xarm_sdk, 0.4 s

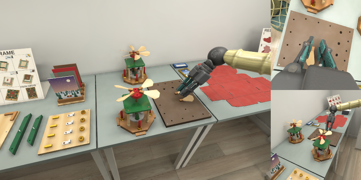R 708 -150 98, -20 51 -84, 93 36 -1, 23. Camera 135 13 574, 74 13 -66, 17 -99 0
arm.set_servo_cartesian([707.9, -150.4, 97.9, -179.6, -33.3, 110.6])
arm.set_gripper_position(178)

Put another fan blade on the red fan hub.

arm.set_servo_cartesian([708.8, -153.8, 71.9, -179.9, -32.8, 113.6])
